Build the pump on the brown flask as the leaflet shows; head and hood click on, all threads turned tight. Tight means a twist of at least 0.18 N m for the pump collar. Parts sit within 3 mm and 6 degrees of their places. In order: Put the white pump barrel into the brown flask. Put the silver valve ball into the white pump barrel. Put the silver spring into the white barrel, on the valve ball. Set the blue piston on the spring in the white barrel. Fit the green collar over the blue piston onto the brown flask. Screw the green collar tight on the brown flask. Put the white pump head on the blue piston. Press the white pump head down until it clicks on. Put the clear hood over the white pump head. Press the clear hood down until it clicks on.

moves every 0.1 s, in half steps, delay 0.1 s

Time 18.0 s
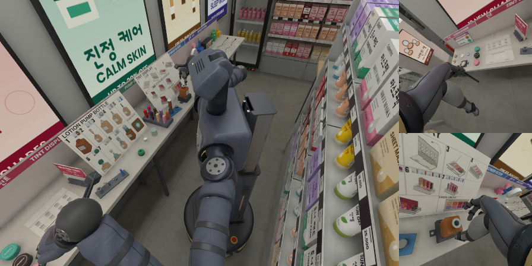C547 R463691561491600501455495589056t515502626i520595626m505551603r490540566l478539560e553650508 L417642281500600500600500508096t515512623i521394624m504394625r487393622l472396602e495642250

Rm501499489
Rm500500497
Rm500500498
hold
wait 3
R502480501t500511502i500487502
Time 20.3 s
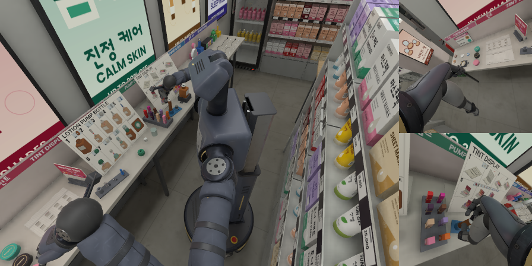C547 R432693501496600503448495585011t517527606i518562607m507544574r490540566l479539559e517644525 L417642281500600500600500508096t515512623i521394624m504394625r487393622l472396602e495643250

R454516400501496498500t500502500i499500500m499500500r500500501l500500501
R459518397501496498500t500501501i499503501r500500501l500500501
R464518397500496496500t500499501
R466518398500496496500
R463516399501496498500e368498442
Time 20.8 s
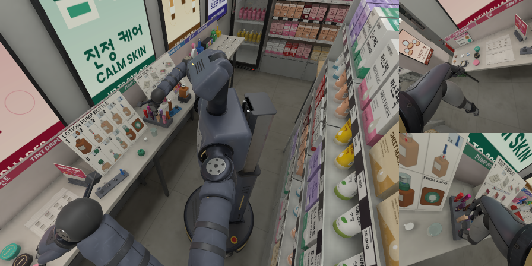C547 R421698474499600503444497583008t517530606i518563608m506544574r490540566l479539560e478641522 L417642281500600500600500508096t515512623i521394624m504394625r487393622l472396602e495643250

R459516399501496498500e375500430
R456518400499496497500e386498423
R456518400499496497500e398484413
R455516402501496498500e408476410
R455516404501496498500e421490409
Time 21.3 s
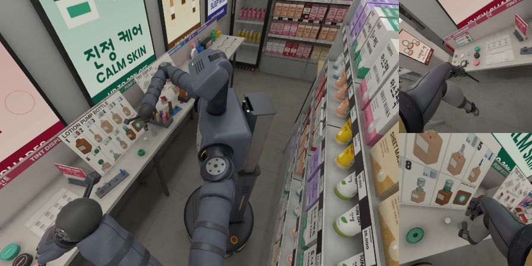C547 R409702447501600504442497581008t518531606i518564608m506544574r490540566l479539560e446640503 L416642281500600500600500508096t515512623i521394624m504394625r487393622l472396602e495643250

R455516402501496498500
R455518402499494497500
R455516402499494497500
R455518402501496496500
R455516402501496498500
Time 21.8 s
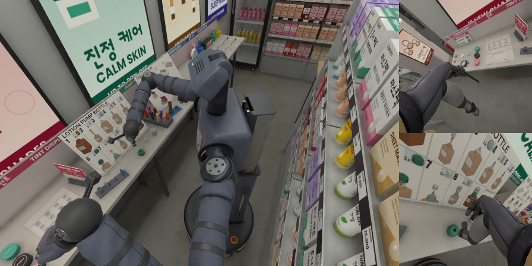C547 R397707421504600505438499579008t518531606i518564608m506544574r490540566l479539560e428641478 L417642281500600500600500508096t515512623i521394624m504394625r487393622l472396602e495643250

R455516402499496497500
R455518404499496497500
R455518404500496500500
R455516404
R458520406500498500500
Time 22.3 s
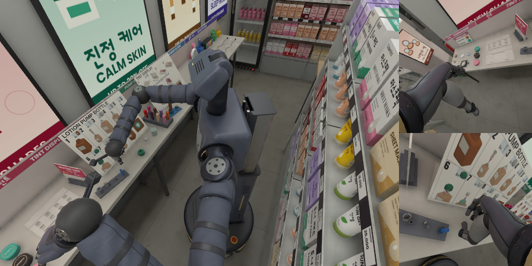C547 R384712395506600506436500577008t518531606i518564608m506544574r490540566l479539560e420645451 L417642281500600500600500508096t515512623i521394624m504394625r487393622l472396602e495643250

R462532418500496500500
R471542436500496500500e513540424
R484542464e513548458
R495534490e508542484
R499518504e503524499
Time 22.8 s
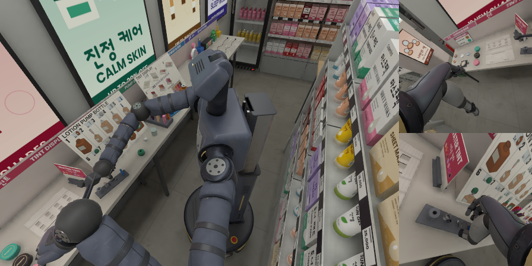C547 R377721378507600506434500576008t518530606i518564608m506544574r490540566l479539560e422653428 L416642281500600500600500508096t515512623i521394624m504394625r487393622l472396602e495643250

hold
R499500502
hold
hold
hold
R499500502501504498500
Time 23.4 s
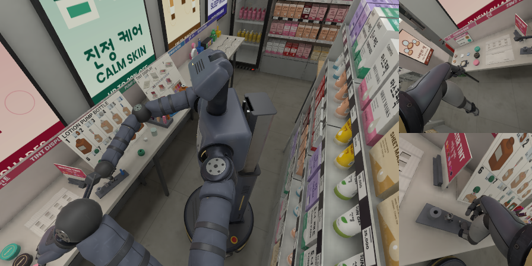C547 R377722378506600506434500575008t518530606i518564608m506544574r490540566l479539560e423656428 L417642281500600500600500508096t515512623i521394624m504394625r487393622l472396602e495643250

R499500502504510495500
R497502501505516491500
R497506501506520489500
R500516504505518491500
R503526503504510495500
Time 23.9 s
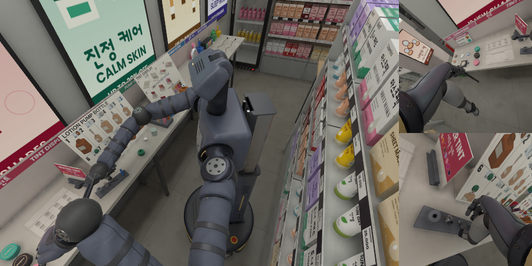C547 R377723379513599508443501582008t518530606i518564608m506544574r490540566l479539560e424657422 L417642281500600500600500508096t515512623i521394624m504394625r487393622l472396602e495643250

R505534504503504499500
R505538504
R505530504
R503518503t500504500i501496500
Rt500505500i501495500
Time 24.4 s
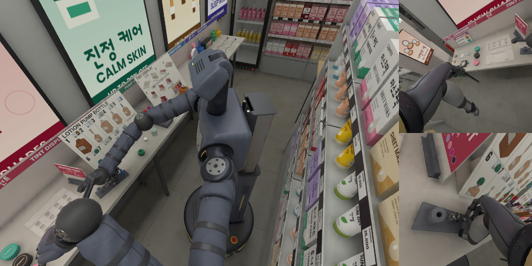C547 R378731380515598509447500585008t518530606i518564608m506544574r490540566l479539560e426661419 L417642281500600500600500508096t515512623i521394624m504394625r487393622l472396602e495643250

R501506498
R501506498500502500500i500496501
Ri500496501
Rt500501500i500496501
R503506499498502499500t500499499i499500500
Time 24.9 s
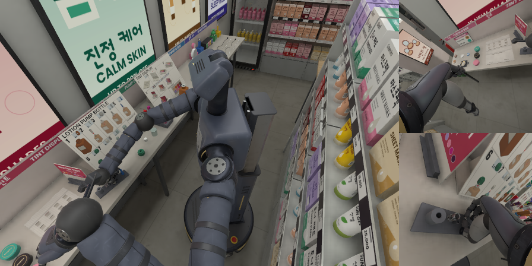C547 R378731380515598510448499585000t518535606i519558607m506544574r490540566l479539560e427662418 L417642281500600500600500508096t515512623i521394624m504394625r487393622l472396602e495643250

Rt500501498i500498499m500500498r500500497l500500498
Rt500502498m500500497l501500497
Rt500503499i500497500m500500497r500500497
Rm500500497r500500497l501501497
Rm500500497r500500497
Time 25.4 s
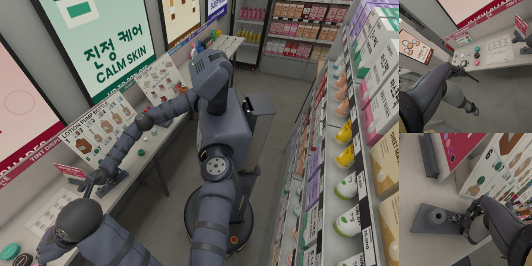C547 R378731380514599509449500586000t517535605i519556606m506544571r490540563l479539557e427662418 L417642281500600500600500508096t515512623i521394624m504394625r487393622l472396602e495643250

R501500498t500503499m500500497r500500497l500500498
R501494498t501503499m500500497r500500497l500500498
R497478497t501504499i501497499m500500497r500501498l500500498
R496458500l500501498
R501436513m500501498r500501499
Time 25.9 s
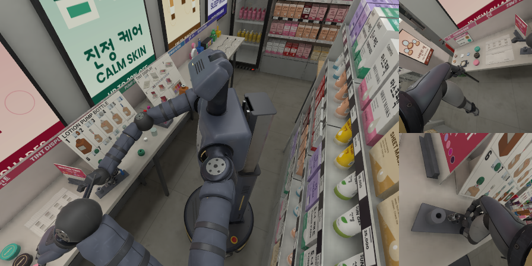C547 R377730379515599509449500586000t518536606i519556608m506544566r490540559l479540554e426661419 L416642281500600500600500508096t515512623i521394624m504394625r487393622l472396602e495643250

R509422533i500496498r499501499l500501499
R522426562499500502500e471444589
R536440582e475430606
R542448593499500502500e484416607
R542450593t500502499r500501499e498408597
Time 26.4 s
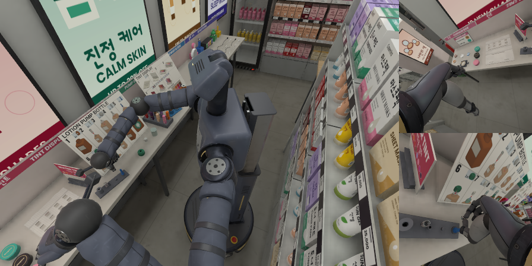C547 R382712391513599508449500586000t518538605i519554606m506545564r490542558l478541552e421647437 L417642281500600500600500508096t515512623i521394624m504394625r487393622l472396602e495643250

R542452593498502499500i500498500e510400589
R544454593498502499500t499502502i500498502m500499510r500498509l501498507e520402584
R545456596500502500500t499502502e527424587
R545460598500502500500t499503501r500499507e533452595
R545466598500502500500t500501499i500498499l500500502e539470602
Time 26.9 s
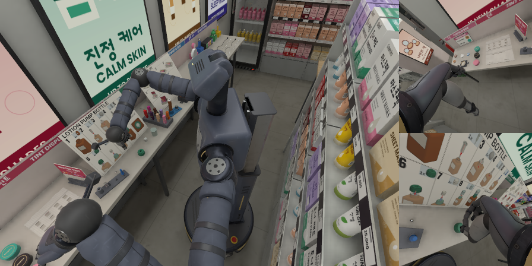C547 R393700415511599507449500586000t517540607i519552608m506543572r490540564l479539558e424624462 L417642281500600500600500508096t515512623i521394624m504394625r487393622l472396602e495643250

R533476576t501502498i501496498m500500498r500501498l500500499e533480576
R516490536500500500500t501502498m500500497r500500497l500500498
Rm500500497r500500497l501500497
Rm500500497r500500497l501501498
Rl500501498
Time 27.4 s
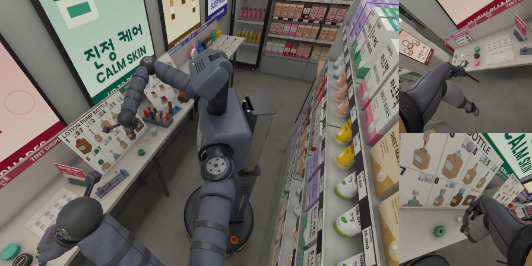C547 R401694430510599506450500586000t518540606i520551608m506543571r490540563l479539557e431619477 L417642281500600500600500508096t515512623i521394624m504394625r487393622l472396602e495643250

Rm500500498r500501498
hold
R500492500500494500500t500500499i500501499m500500501r500501500
R499484497500488500500t500494501i499507500m500500503r500500502l500500502
R497474497497478501500t500490501i499512500m500500505l501499504
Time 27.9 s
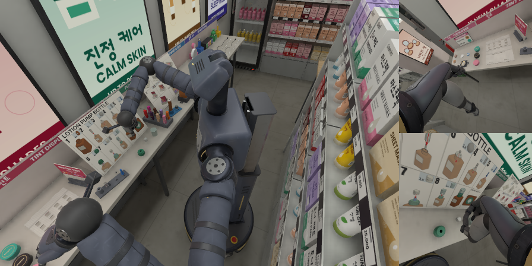C547 R400694430511599507448500586000t518540606i520551608m506543569r490541561l478540555e431619477 L417642281500600500600500508096t515512623i521394624m504394625r487393622l472396602e495643250

R494466493497470501500t500490502i498511501m500500502r500500502
R492474488497464501500t500495500i499507500m500500502r500500502
R487492482496462500500t500498499i499503500m500500502r500500502l500500501
R485508477496462499500t500500499
R484516475498464499500r500499501
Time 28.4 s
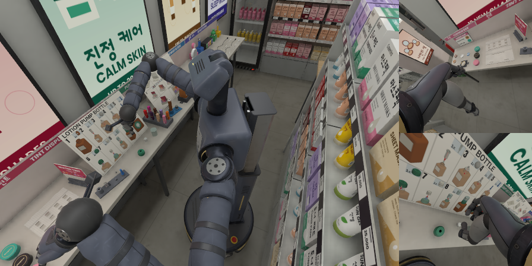C547 R398688428508599507427501568009t518530607i518564608m506543574r490541565l479539559e434616481 L417642281500600500600500508096t515512623i521394624m504394625r487393622l472396602e495643250

R483522472497464501500i500499500r500499501
R481526470496462500500
R480530467496462500500
R480530469497464501500
R481528470497464501500
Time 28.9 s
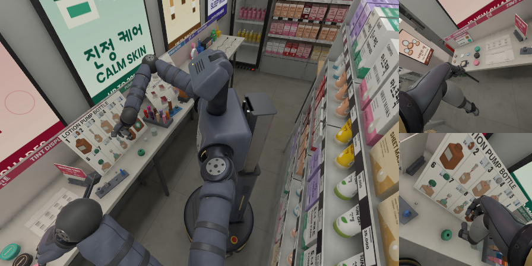C547 R393694420506600507408503539009t518530606i518564608m506543574r490540566l479539560e432619481 L417642281500600500600500508096t515512623i521394624m504394625r487393622l472396602e495643250

R481526470495462502500
R481526470495462502500
R483526472496462500500e497510497
R481526470496462500500e496510494
R481526470496464500500e495514496
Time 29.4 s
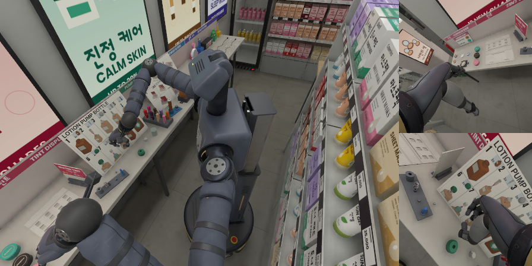C547 R388702412503600506400503505009t518530606i518564608m506543574r490540566l479539560e431623481 L417642281500600500600500508096t515512623i521394624m504394625r487393622l472396602e495643250

R483528470497464501500e494520498
R483526472497462501500
R481528470496462500500
R480528469496464500500
R480528467496464500500
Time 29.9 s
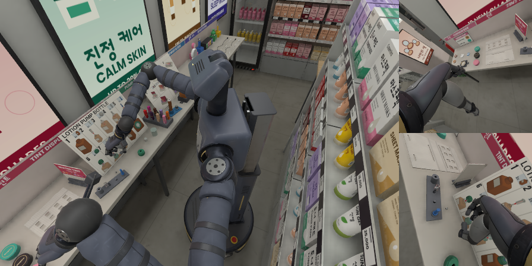C547 R383709403502600504405503470009t518530606i518564608m506543574r490540566l479539560e430628480 L417642281500600500600500508096t515512623i521394624m504394625r487393622l472396602e495643250

R480528469496462500500
R481528471496462500500
R482528474495464502500
R485532477497470503500
R489538479497476501500
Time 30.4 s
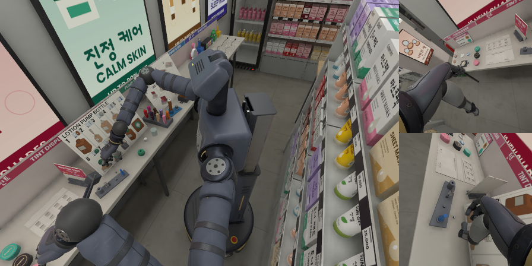C547 R377717395500600501420501440009t518530606i518564608m506543574r490540566l479539560e427632475 L417642281500600500600500508096t515512623i521394624m504394625r487393622l472396602e495643250

R490538486498486499500
R496534492500494500500
R499520497
hold
hold
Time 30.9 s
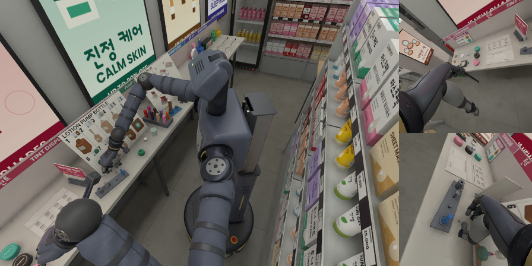C547 R375726392500600500428500430009t518530606i518564608m506543574r490540566l479539560e425637471 L416642281500600500600500508096t515512623i521394624m504394625r487393622l472396602e495643250

hold
hold
R497512501
R496526500
R497534501e495520490
R498534499e496518488
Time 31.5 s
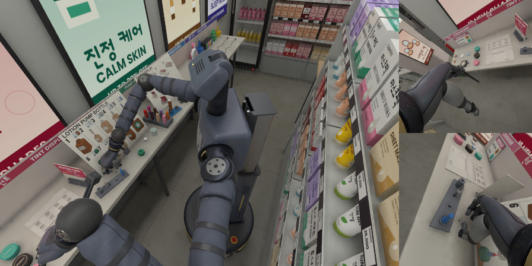C547 R375728392500600500428500430009t518530606i518564608m506543574r490540566l479539560e424639470 L417642281500600500600500508096t515512623i521394624m504394625r487393622l472396602e495643250

R498526499
R502518501
hold
hold
hold
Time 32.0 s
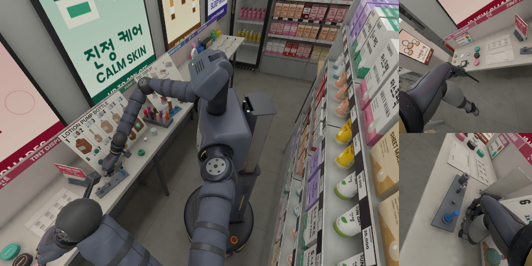C547 R374734392500600500428500430009t518530606i518564608m506543574r490540566l479539560e424643468 L417642281500600500600500508096t515512623i521394624m504394625r487393622l472396602e495643250

Rt500505500i500495500
R502502501
hold
R502502501500502500500t500502500i501496501
Ri501496501
Rt500502500i500495500
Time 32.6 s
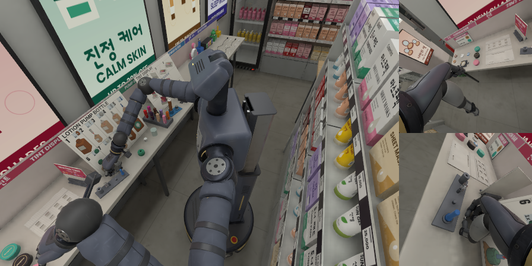C547 R375734392500600500428500431001t518535606i518559608m506543574r490540566l479539560e424643469 L417642281500600500600500508096t515512623i521394624m504394625r487393622l472396602e495643250

R500504500501502498500t500498500i499500500
Rt500501499i500498499m500500499r500500499l500500499
R500504500500500500500t501503498i501498499m500500497r500500497l501500497
hold
R502502501t500504498i500497499m500500497r500500497l501501497
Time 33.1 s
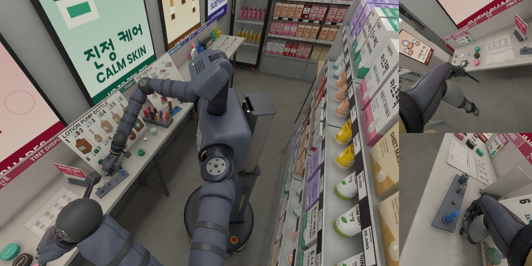C547 R375734391500600500427500432000t517535606i519556607m506543573r490540565l479539558e424643468 L417642281500600500600500508096t515512623i521394624m504394625r487393622l472396602e495643250

Rm500500497r500500497l500500498
R502498501t500503499m500500497l500500498
R500494500i500498500m500500497r500500497l500500498
R500488500t500501500i500498500m500500497r500501498l500501498
R500484500t500501500m500500497
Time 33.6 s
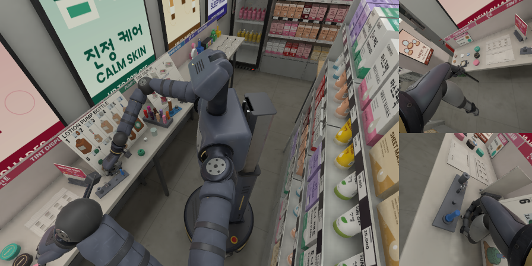C547 R375733392500600500427500432000t518538605i519553606m506543568r490540560l479539555e424643469 L417642281500600500600500508096t515512623i521394624m504394625r487393622l472396602e495643250

R500482500t500503502i500498501m500500507r500500507l500499506
R500482500i500499501
Rt500504501
Rt500501499i500498499
Rt500502498i500497498m500500498r500501498l501501498
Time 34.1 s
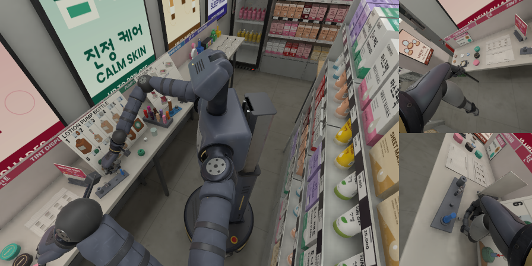C547 R375730391500600500427500431000t517540607i519552608m507543574r490540566l478539559e424640469 L417642281500600500600500508096t515512623i521394624m504394625r487393622l472396602e495643250

Ri501497498r500500498l501500498
R503500499497496501500t500500499i500500499
R504500495494490504500t500495500i499506500m500500501r500500501l500500501
R506500496493486508500t500492501i498510500m499500502
R507500494490484509500r500500502
R507500494491486507500t500496500i499505500l500500501
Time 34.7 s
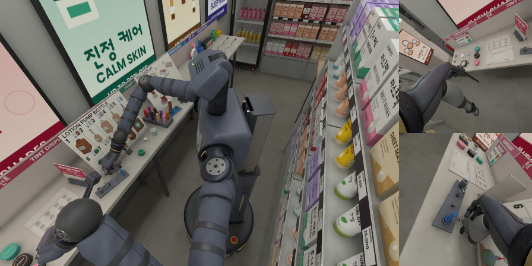C547 R375730390496600496433494426002t517535606i518559608m506543573r490540565l479539559e425641471 L417642281500600500600500508096t515512623i521394624m504394625r487393622l472396602e495643250

R504500495494490504500
hold
R500500500
hold
hold
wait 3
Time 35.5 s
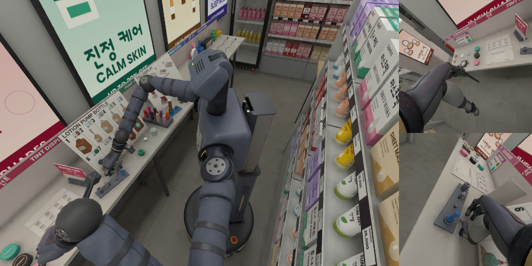C547 R376730390494599492437490423005t517532606i518562608m506543574r490540566l479539560e425642473 L417642281500600500600500508096t515512623i521394624m504394625r487393622l472396602e495643250

R501508498
R501514498501500503500
R500516500
R499514502
R500510500
hold
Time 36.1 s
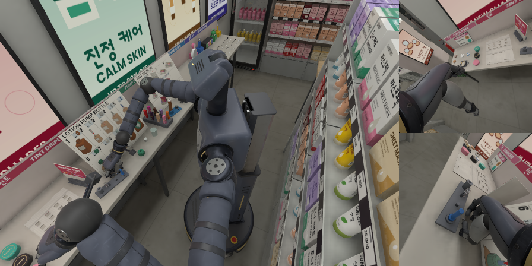C547 R376733389493599492438490423005t517532606i518562608m506543574r490540566l479539560e425645473 L417642281500600500600500508096t515512623i521394624m504394625r487393622l472396602e495643250

hold
hold
Rt500505500i500495500
hold
hold
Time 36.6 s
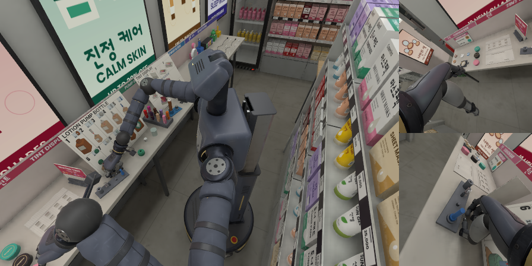C547 R376733389493599492438489423004t517533606i518561608m506543574r490540566l479539560e425646472 L417642281500600500600500508096t515512623i521394624m504394625r487393622l472396602e495643250

Ri500495500
Rt500497500i500499500r500500499
Rm500500499l500500499
Ri500500499r500500498
Rt500501500i500498499
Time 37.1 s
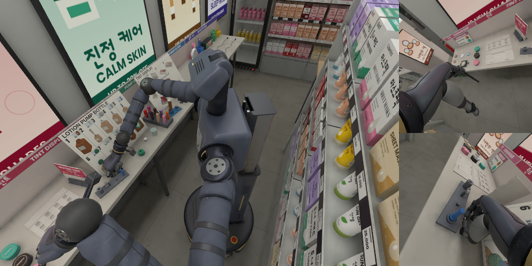C547 R376733389493599492438489423001t517534606i518557608m506543573r490540566l479539559e425646472 L417642281500600500600500508096t515512623i521394624m504394625r487393622l472396602e495643250

Rl500500499
Rm500501499
hold
Rm501500500
Rt500499500i500501500m500499501
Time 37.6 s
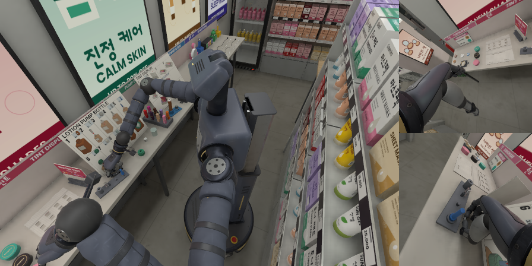C547 R376733389493599492438489423000t517535606i519556608m506544572r491540564l478539558e425646472 L417642281500600500600500508096t515512623i521394624m504394625r487393622l472396602e495643250

Rt500498500i500502500
Rt500496501i500503500
Rt500497500
hold
hold
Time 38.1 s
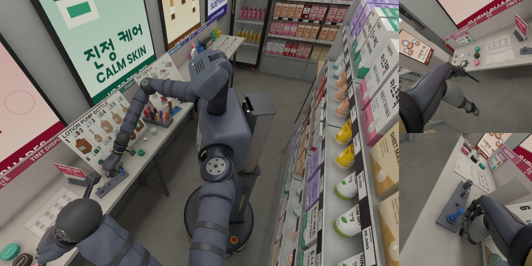C547 R376733389493599492438489423004t517532606i519559608m506543573r491540564l478539558e425646472 L417642281500600500600500508096t515512623i521394624m504394625r487393622l472396602e495643250

hold
R503500499501494498500
R503500497501488498500
R501500498500488500500
Rt500501500i499502500l500500501
Rr500500501
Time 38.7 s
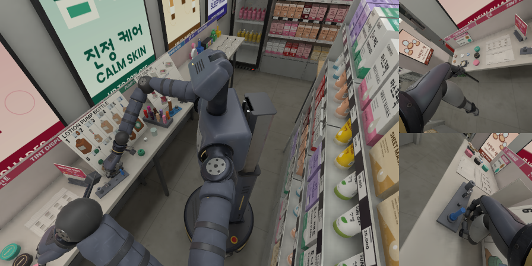C547 R376733389494600492442490419005t517531606i519560608m506543573r491540564l478539558e424641469 L417642281500600500600500508096t515512623i521394624m504394625r487393622l472396602e495643250

hold
Rt501504500i501496500m500501502r500500502l501500501
Rt501505500
Rt500504500i500495500m500501501
Ri500495500
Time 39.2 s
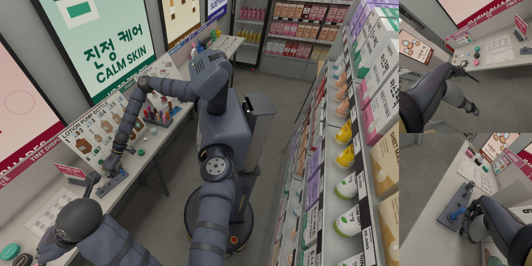C547 R376733389494600492443490418001t518535606i519558608m506543574r491540566l479539560e424641469 L417642281500600500600500508096t515512623i521394624m504394625r487393622l472396602e495643250

Rt500497500i500499499r499500499
Rm500500499l500500499
Rr500500498
Rt500501500i500499500m500500498l500500498
hold
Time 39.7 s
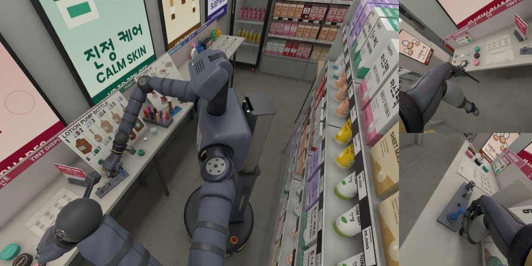C547 R376733389494600492443490418002t518533606i519557607m506544573r490540565l479539559e424641469 L417642281500600500600500508096t515512623i521394624m504394625r487393622l472396602e495643250

hold
hold
R500498500
R500494500
R500490500
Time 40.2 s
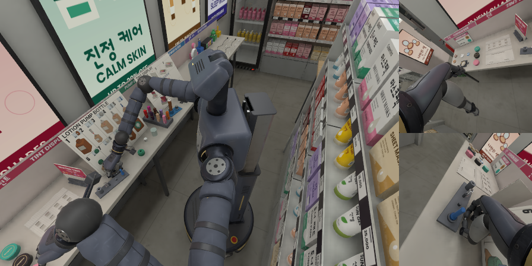C547 R376733389494600492443490418001t518534606i519556608m506544572r490540564l479539558e424641469 L417642281500600500600500508096t515512623i521394624m504394625r487393622l472396602e495643250

R500488500
R502488501
R502488501t500501500i500499500
R500492500t500503500i500497500m500500502r500500502l500500502
Rt500505500i501495500
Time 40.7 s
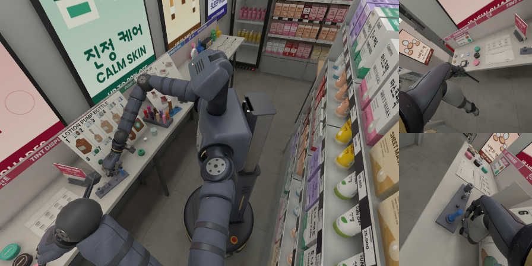C547 R377730389494599492443490418000t518535606i519556608m506544572r490540564l479539558e424638469 L417642281500600500600500508096t515512623i521394624m504394625r487393622l472396602e495643250

Rm500500502
Rt500504500
Rt500504500i500499500
Rt500502500
Rt500500499i500498499m500500499r500500499l500500499
Rt500500499
Ri500498499
R500500500503500499500t500498500i499503500
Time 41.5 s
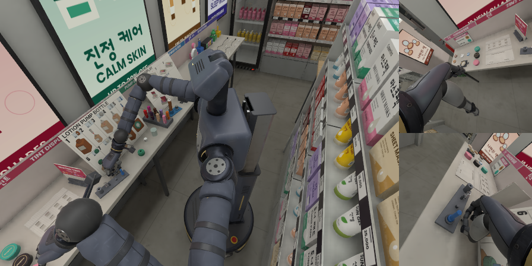C547 R376730389494600492443490418000t517539607i519552608m506543573r490540565l478539559e424638469 L417642281500600500600500508096t515512623i521394624m504394625r487393622l472396602e495643250

R500500500503500497500t500494500i499508500m500500501r500500501l501500501
R500500500503500497500t500493500i499510500e497492490
R500500500503500497500l500500501e500496496
R500500500503500497500e499502497
R500504500e499506497
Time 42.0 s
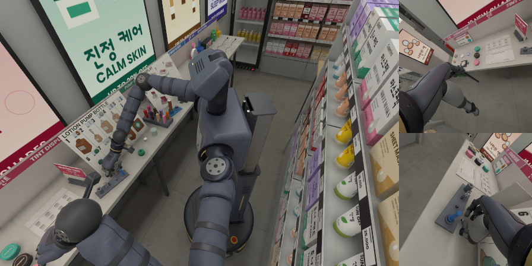C547 R376730389496600495443493418005t517533607i518561608m506543574r490540566l479539560e424636467 L417642281500600500600500508096t515512623i521394624m504394625r487393622l472396602e495643250

R500510500e499516502
R502516501e500520504
R500514500e502520507
R499510502t500505500i500495500e501522509
hold
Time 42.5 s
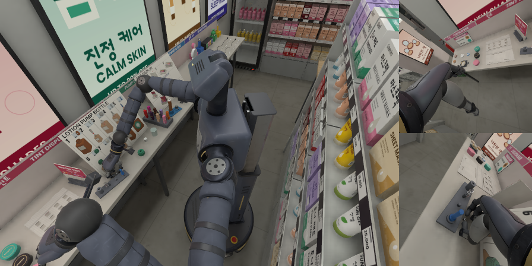C547 R377733389497600495443494418006t517532607i518562608m506543574r490540566l478539560e424639467 L417642281500600500600500508096t515512623i521394624m504394625r487393622l472396602e495643250

R500500500500502500500i500494500
R501500498i501494500
Rt500498499i500498499
Rt501501498i501497497m500500498r500500498l501500498
Rt501502497m500500497r500500497
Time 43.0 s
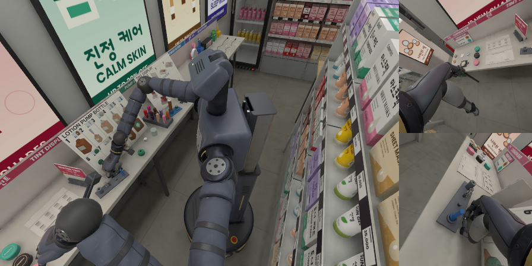C547 R376733389497600495442494419000t517535607i518556609m506543574r490540566l478539560e424641468 L417642281500600500600500508096t515512623i521394624m504394625r487393622l472396602e495643250

Rt501505498i501497498m500500497l501500497
Rt500503499i500498500m500500497r500500497
Rt500501500i500499500m500500497r500500497l500500497
Ri500499500m500500497
Rt500501500i500499500r499501498l500501499
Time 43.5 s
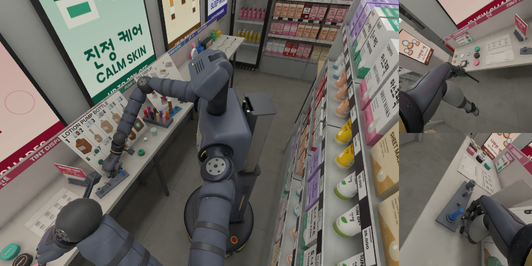C547 R376733389497600495442495419000t518537605i519554607m506544569r491540562l479539556e424641468 L417642281500600500600500508096t515512623i521394624m504394625r487393622l472396602e495643250

Ri500498500
hold
Rr500501500
Rt500502500i500499500
Rt500501500m500500501
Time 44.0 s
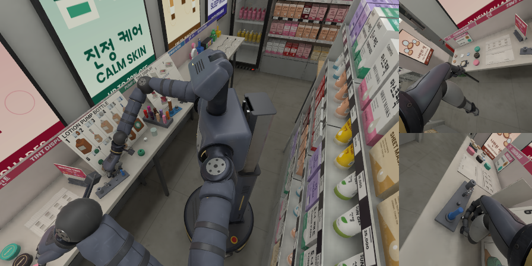C547 R376733389497600495442495419000t518537606i519553607m507543567r490541560l479540555e424641468 L417642281500600500600500508096t515512623i521394624m504394625r487393622l472396602e495643250

Rt500499500i500502500m500500502r500500502l500500501
Rt500496500i499506500r500501503l501499503
Rt500495501i499508501m500500502r500500504l500498503
Rm500500502r500500502l500499503
Rm500500502r500500502
